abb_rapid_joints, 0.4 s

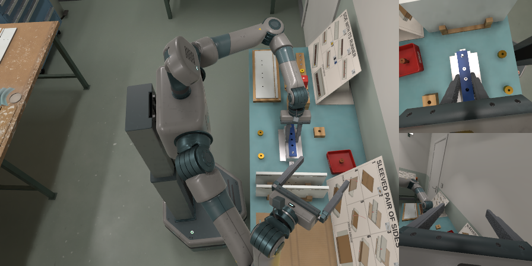R joints 34 49 42 134 -77 89 -2, 446 -365 1416, 73 67 -12, 68 -71 17, 128. L joints 80 28 -102 111 -100 62 -15, 510 20 918, -4 -27 -96, -99 15 0, 34. Torso joints 806. Base. Camera 172 -716 2300, -6 52 -85, 99 -8 -12
T_ROB_R: MoveAbsJ [33.7,48.7,42.0,133.7,-77.2,89.2,-1.6], vmax, fine, tool0;
T_ROB_R: g_MoveTo 128.0;
T_ROB_L: MoveAbsJ [80.0,28.4,-101.8,110.7,-100.3,62.3,-15.1], vmax, fine, tool0;
T_ROB_L: g_MoveTo 33.6;
Set_torso [806.3];
Set_base [0.0,0.0,0.0];

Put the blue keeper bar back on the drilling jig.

T_ROB_L: MoveAbsJ [79.8,28.3,-101.9,110.6,-100.5,62.2,-15.1], vmax, fine, tool0;
T_ROB_L: g_MoveTo 0.2;
Set_base [0.1,0.0,0.0];
